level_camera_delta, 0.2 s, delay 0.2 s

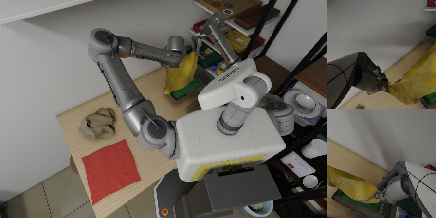R 221 714 937, 0 96 -26, -53 23 82, 0, tips 17 43 135, 26 53 135, 7 53 136, -11 51 131. L 26 715 818, 0 100 0, 50 0 -87, 0, tips 17 -41 136, 25 -54 136, 7 -54 137, -11 -51 131. Base. Camera 1087, 1 83 56, 100 -2 0

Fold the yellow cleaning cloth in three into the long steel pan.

R538500524514498502501t502519493i497490496m499493497r500500500 L536500518502500501500t503480492i497512495m500507496 B500500500
